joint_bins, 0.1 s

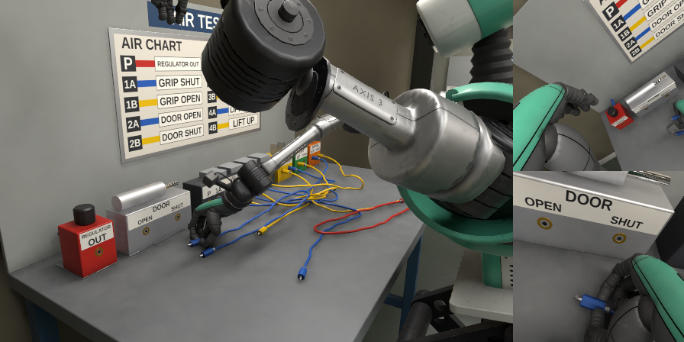R joints 106 1 -117 76 -125 52 -60, 604 130 -4, 10 36 -93, 96 -27 0, 1, tips 18 35 105, 19 58 107, 6 44 69, -10 40 62, -21 39 56. L joints 133 46 -61 85 84 -115 37, 470 239 487, 0 0 -100, -100 0 0, 96, tips 15 12 123, 21 -106 124, 4 -106 125, -13 -107 122, -28 -104 102. Torso joints 197. Base. Camera 39 724 404, 54 -80 -27, -83 -56 0

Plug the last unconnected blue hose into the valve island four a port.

128 128 128 128 128 128 128 0 128 128 128 128 128 128 128 128 127 128 128 127 128 128 127 128 128 128 128 128 128 128 255 128 128 128 128 128 128 128 128 128 128 128 128 128 128 128 128 128 128 128
